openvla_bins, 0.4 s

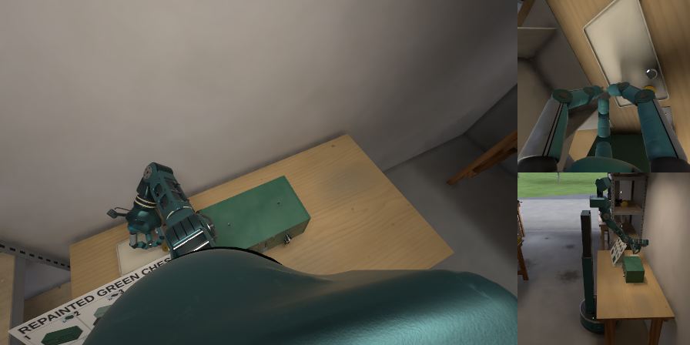R -353 227 772, -11 81 58, 52 -45 73, 13, tips 0 -13 151, 14 8 152, -12 7 152. Base. Head -26 57. Camera 876, 0 -54 -84

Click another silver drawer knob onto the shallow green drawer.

167 105 107 74 154 196 39 128 128 128 128 128 128 128 128 128 128 128 128 128 128
